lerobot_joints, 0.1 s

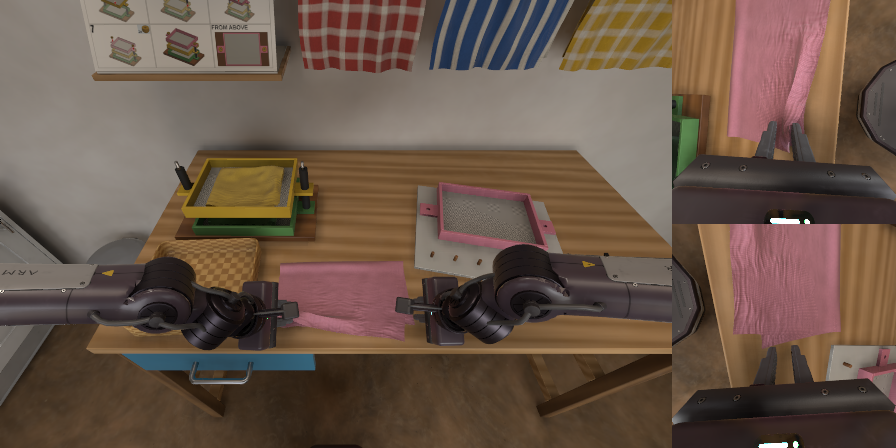R joints 97 61 -123 132 -45 -36 -125, 418 -172 31, 46 14 -88, 89 0 46, 20. L joints 93 57 -123 131 -31 -33 -130, 412 101 30, 44 -33 -83, -88 -1 -47, 20. Torso joints 684. Base. Head 0 47. Camera 134 0 595, 68 0 -73, 0 -100 0
{"right_j1.pos": 97.2, "right_j2.pos": 60.8, "right_j3.pos": -123.0, "right_j4.pos": 132.0, "right_j5.pos": -45.2, "right_j6.pos": -35.6, "right_j7.pos": -124.6, "right_grip.pos": 18, "left_j1.pos": 93.3, "left_j2.pos": 56.6, "left_j3.pos": -123.1, "left_j4.pos": 131.3, "left_j5.pos": -31.3, "left_j6.pos": -33.4, "left_j7.pos": -129.6, "left_grip.pos": 18, "t1.pos": 684.5, "forward.pos": 0.0, "left.pos": 0.0, "turn_left.pos": 0.0, "pan.pos": 0.0, "tilt.pos": 47.0}

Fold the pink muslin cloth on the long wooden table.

{"right_j1.pos": 97.1, "right_j2.pos": 60.6, "right_j3.pos": -123.0, "right_j4.pos": 131.9, "right_j5.pos": -45.1, "right_j6.pos": -35.7, "right_j7.pos": -124.5, "right_grip.pos": 18, "left_j1.pos": 93.2, "left_j2.pos": 56.0, "left_j3.pos": -122.8, "left_j4.pos": 131.1, "left_j5.pos": -31.6, "left_j6.pos": -33.4, "left_j7.pos": -129.1, "left_grip.pos": 18, "t1.pos": 684.5, "forward.pos": 0.0, "left.pos": 0.0, "turn_left.pos": 0.0, "pan.pos": 0.0, "tilt.pos": 47.0}
